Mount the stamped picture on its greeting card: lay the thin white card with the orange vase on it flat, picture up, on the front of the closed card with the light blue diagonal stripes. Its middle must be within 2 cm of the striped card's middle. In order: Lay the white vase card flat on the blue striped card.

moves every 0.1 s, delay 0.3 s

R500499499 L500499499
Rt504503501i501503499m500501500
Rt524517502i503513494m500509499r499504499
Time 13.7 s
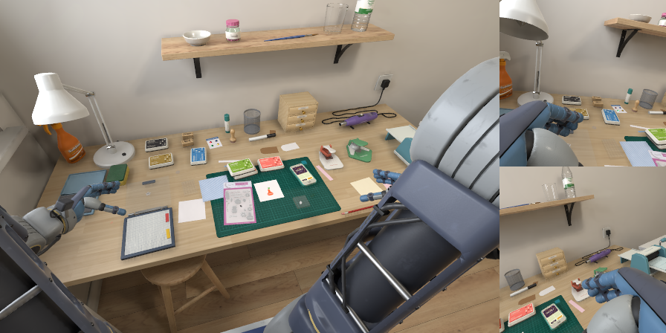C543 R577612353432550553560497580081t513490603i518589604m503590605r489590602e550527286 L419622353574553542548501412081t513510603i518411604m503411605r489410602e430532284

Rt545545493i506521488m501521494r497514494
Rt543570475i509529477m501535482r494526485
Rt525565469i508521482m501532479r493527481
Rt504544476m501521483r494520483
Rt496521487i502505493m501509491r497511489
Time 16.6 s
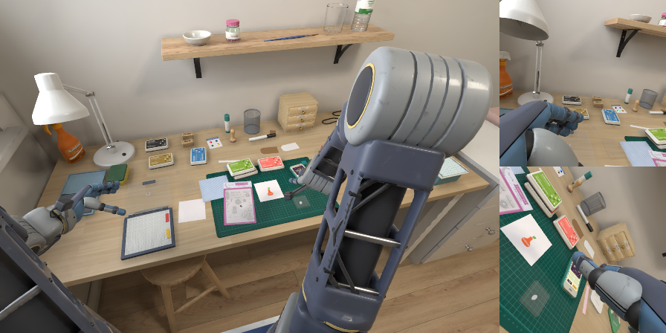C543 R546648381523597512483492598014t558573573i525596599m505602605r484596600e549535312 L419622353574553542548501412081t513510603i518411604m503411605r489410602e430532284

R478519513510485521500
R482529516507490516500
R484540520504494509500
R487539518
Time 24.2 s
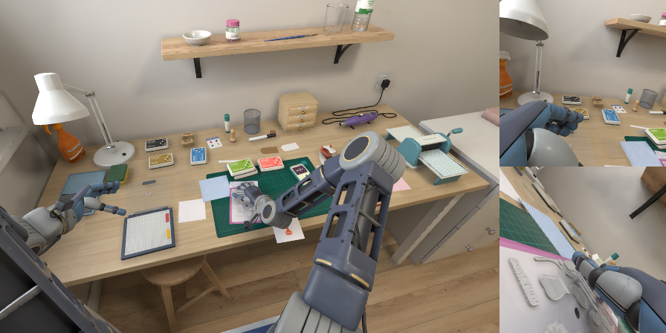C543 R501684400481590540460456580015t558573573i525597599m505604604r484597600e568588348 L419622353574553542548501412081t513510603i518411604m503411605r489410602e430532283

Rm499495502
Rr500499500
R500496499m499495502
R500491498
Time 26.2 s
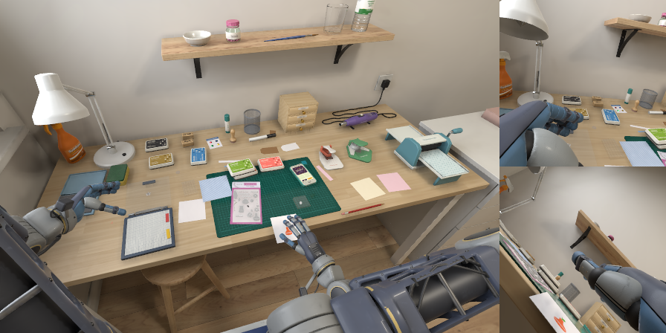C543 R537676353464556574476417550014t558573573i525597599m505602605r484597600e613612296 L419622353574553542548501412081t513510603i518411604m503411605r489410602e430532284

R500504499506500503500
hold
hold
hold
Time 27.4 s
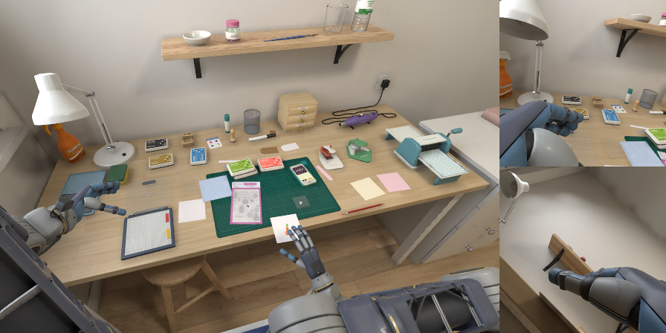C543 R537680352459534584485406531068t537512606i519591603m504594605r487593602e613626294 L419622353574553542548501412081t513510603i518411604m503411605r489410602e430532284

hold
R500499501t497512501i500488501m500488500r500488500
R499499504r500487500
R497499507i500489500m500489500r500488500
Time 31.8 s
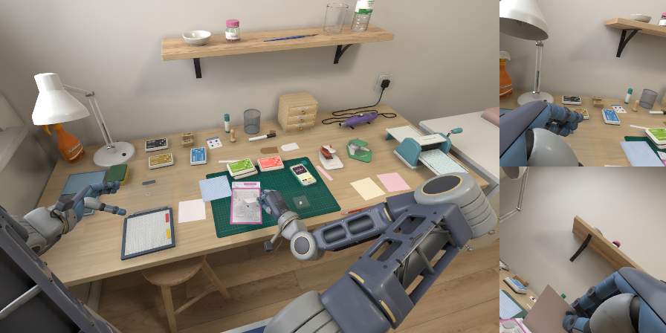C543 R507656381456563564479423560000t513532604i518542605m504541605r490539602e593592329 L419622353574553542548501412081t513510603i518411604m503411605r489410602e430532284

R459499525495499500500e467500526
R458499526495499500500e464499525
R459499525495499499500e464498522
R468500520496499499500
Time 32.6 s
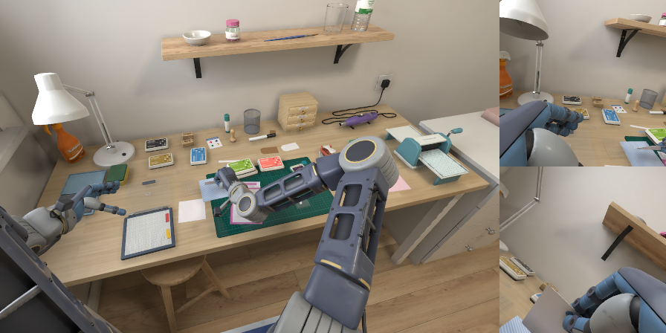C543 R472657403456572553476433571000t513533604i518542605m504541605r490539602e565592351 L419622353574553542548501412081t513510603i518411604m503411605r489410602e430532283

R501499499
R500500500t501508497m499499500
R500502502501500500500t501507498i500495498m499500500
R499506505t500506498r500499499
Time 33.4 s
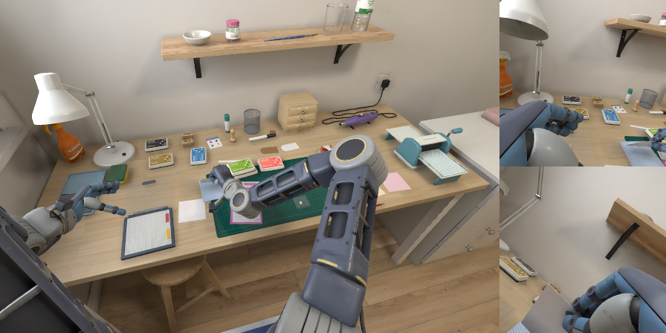C543 R470659406455572553476433571000t513532604i518542605m503541605r490539602e563595353 L419622353574553542548501412081t513510603i518411604m503411605r489410602e430532283

R500508498499500500500r501500500
R502508494498500499500i500496499
R503508492498500499500
R503509493498500499500r499500500
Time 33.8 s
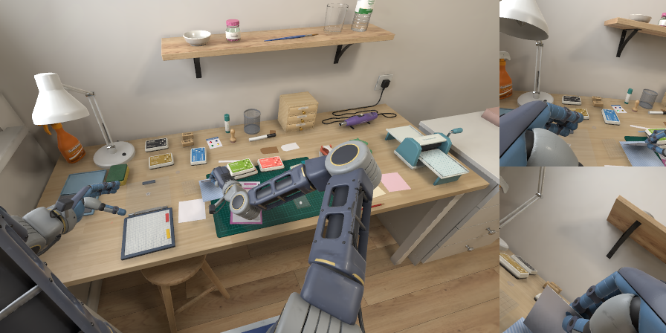C543 R469663408455571554476432569000t513531604i518541605m503541605r490539601e562599354 L419622353574553542548501412081t513510603i518411604m503411605r489410602e430532283

R502508494498500499500i499497499r499500500
R501507495498500500500
R501504497
hold
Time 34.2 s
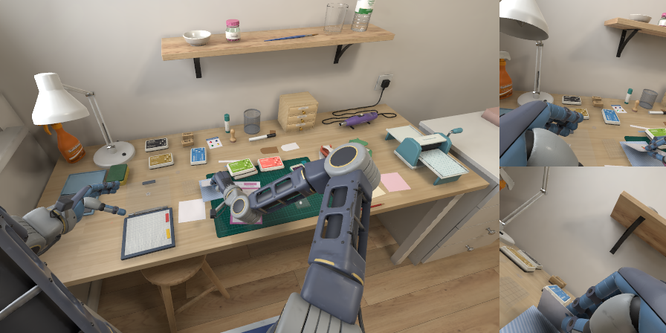C543 R470667405456573552475435571000t513531604i518541605m503542605r490540602e562600354 L419622353574553542548501412081t513510603i518411604m503411605r489410602e430532283

hold
Rt500504498i500498499
Rt500501500i500499500
Rt500499500i500501500m500501500r500501500
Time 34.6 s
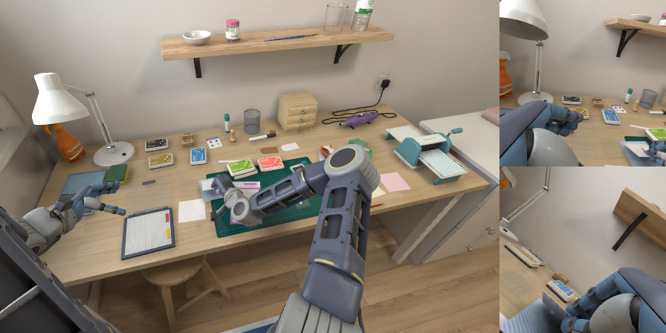C543 R470669404456574551476435572000t513530604i518541605m503542605r489541602e562601354 L419622353574553542548501412081t513510603i518411604m503411605r489410602e430532283

R500499499t500498500i500505501m500504500r500504500
Rt500496499i500508501m500506500r500505500
Rt500484499i501526500m500518500r500517500
Rt500473499i500536499m500528500r499526500
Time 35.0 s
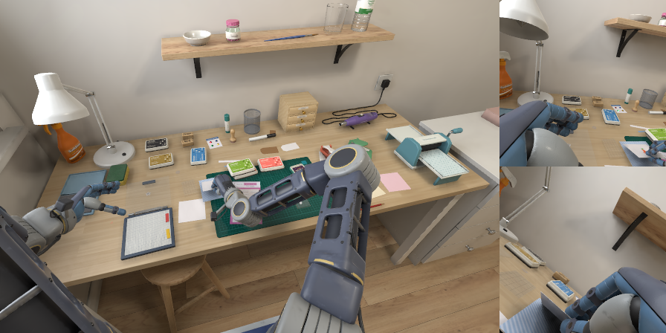C543 R471669404456574551476435572001t513528605i517540605m503542605r489541602e562601354 L419622353574553542548501412081t513510603i518411604m503411605r489410602e430532283

Rt500473500i500533498m500531500r500531500
Rt500484500
Ri500508500r501513500
hold
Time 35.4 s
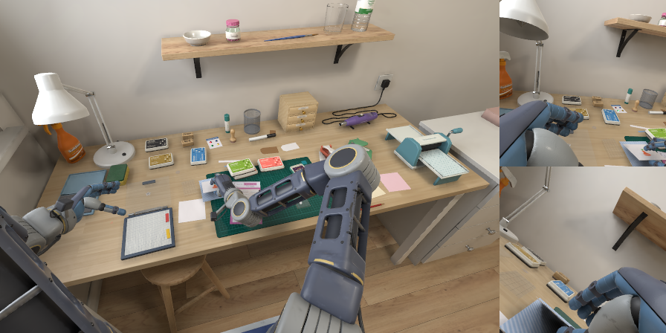C543 R470669404456574551476436572043t513510605i518566606m503564605r489562603e562601354 L419622353574553542548501412081t513510603i518411604m503411605r489410602e430532283

hold
hold
R502498495e505502498
R504496489
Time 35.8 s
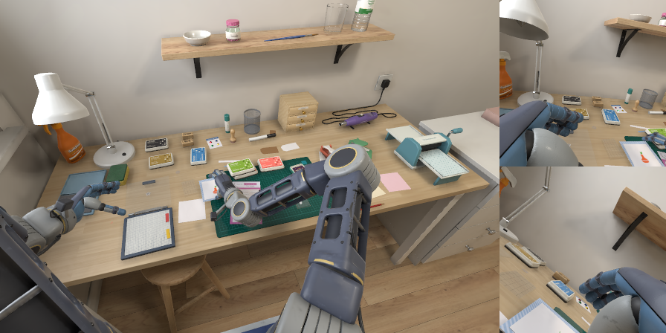C543 R470669404456574551476435572069t512499604i518580605m503580605r489579603e562601354 L419622353574553542548501412081t513510603i518411604m503411605r489410602e430532283

R506484482
R509472476
R513470472
R514471470
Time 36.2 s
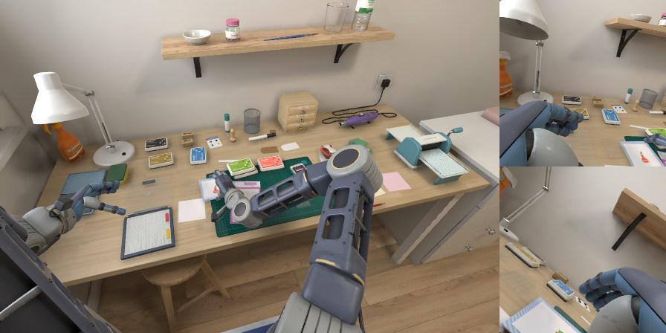C543 R472667401456574551476436572069t512499604i518580605m503580605r490579603e565598352 L419622353574553542548501412081t513510603i518411604m503411605r489410602e431532283

R515473468e514475484
R515475468e515477483
R513479473e512480484
R509485479e508485488
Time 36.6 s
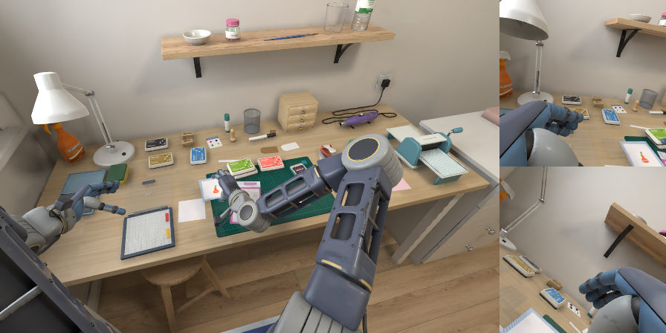C543 R477654388456574551476435572069t512499604i518580605m503580605r490579603e571585346 L419622353574553542548501412081t513510603i518411604m503411605r489410602e430532283

R505491489e505492493
Re501497498
R500499499
hold
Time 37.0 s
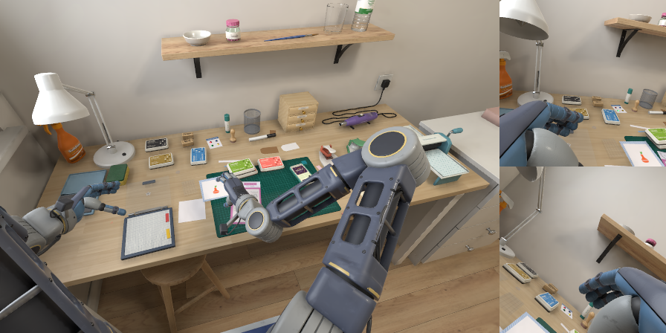C543 R482647378456574551476435572069t512499604i518580605m503580605r490579603e575579340 L419622353574553542548501412081t513510603i518411604m503411605r489410602e430532284

hold
hold
hold
hold
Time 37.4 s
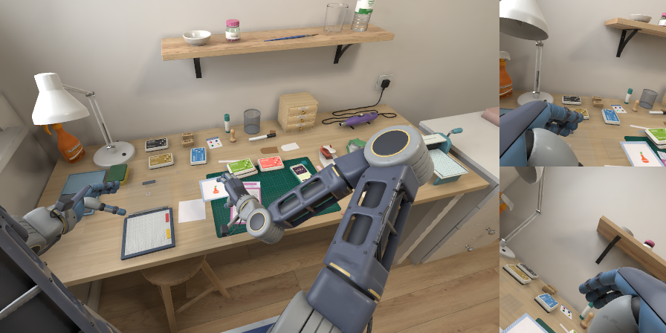C543 R482646378456574551476435572069t512499604i518580605m503580605r490579603e575579340 L419622353574553542548501412081t513510603i518411604m503411605r489410602e430532283

hold
hold
hold
hold
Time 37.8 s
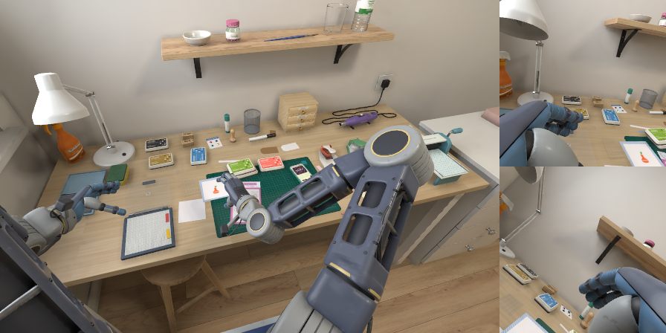C543 R482646378456574551476435572069t512499604i518580605m503580605r490579603e574579340 L419622353574553542548501412081t513510603i518411604m503411605r489410602e430532283

hold
hold
hold
hold
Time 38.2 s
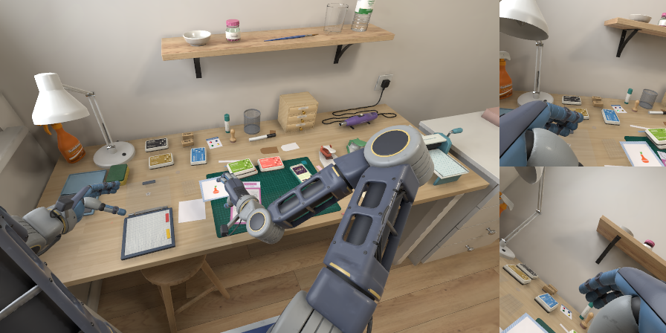C543 R482646378456574551476435572069t512499604i518580605m503580605r490579603e574579340 L419622353574553542548501412081t513510603i518411604m503411605r489410602e430532283

hold
hold
hold
hold
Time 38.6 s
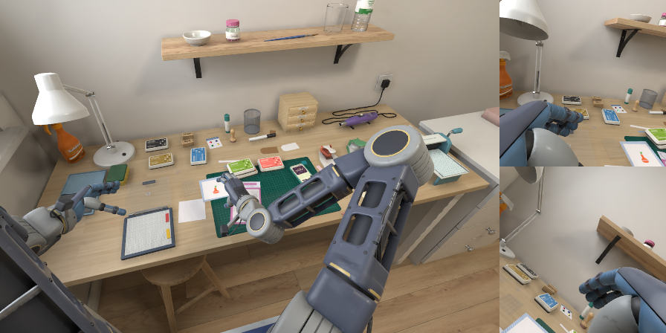C543 R482646378456574551476435572069t512499604i518580605m503580605r490579603e575579340 L419622353574553542548501412081t513510603i518411604m503411605r489410602e430532284

done
